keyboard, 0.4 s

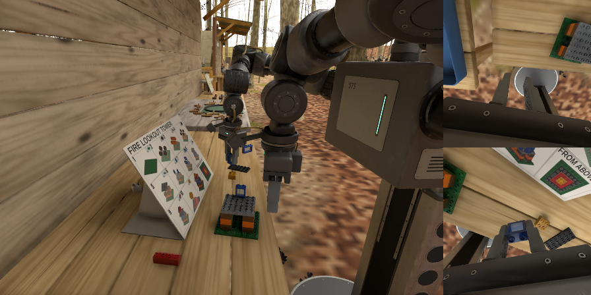R 42 354 850, 0 100 0, -59 0 81, 31. L 108 274 431, 0 100 0, 18 0 98, 25. Base. Camera 1237, 0 34 94, 100 -1 0

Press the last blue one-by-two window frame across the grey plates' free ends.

R> d3 r16 s90 q14 x31
